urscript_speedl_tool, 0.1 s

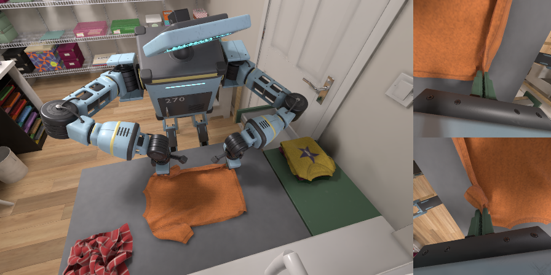R -175 711 476, -4 98 21, 9 21 -97, 4. L 104 753 537, -5 97 25, -20 -25 95, 2. Base. Camera 1553, 0 73 69, 100 0 0

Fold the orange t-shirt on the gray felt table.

speedl(in_tool([0.003, 0.086, -0.026, 0.21, -0.01, -0.41]), a=5) # right
rq_move(253) # right
speedl(in_tool([0.000, -0.043, -0.011, -0.24, -0.04, -0.01]), a=5) # left
rq_move(252) # left
set_base([0.000, 0.000, 0.00])
